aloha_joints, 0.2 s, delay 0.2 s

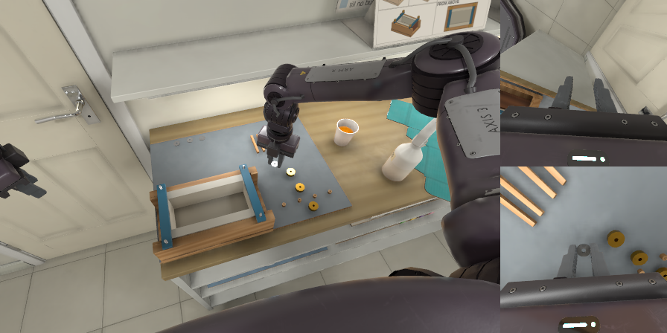R joints 93 33 -120 78 -63 8 -3, 548 -223 51, 0 0 -100, -66 -75 0, 20. L joints 110 63 -112 95 -76 3 62, 528 360 200, 17 0 -99, 85 51 14, 32. Torso joints 818. Base. Head -16 54. Camera 128 -19 660, 56 -16 -81, -28 -96 0
[1.911, 1.098, -1.949, 1.664, -1.335, 0.058, 1.090, 0.29, 1.619, 0.572, -2.087, 1.355, -1.097, 0.135, -0.046, 0.18, 0.818, 0.000, 0.000, 0.000, -0.280, 0.939]

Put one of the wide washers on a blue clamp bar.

[1.912, 1.100, -1.949, 1.666, -1.335, 0.057, 1.090, 0.29, 1.676, 0.615, -2.087, 1.500, -1.125, 0.096, -0.079, 0.16, 0.819, 0.000, 0.000, 0.000, -0.280, 0.939]
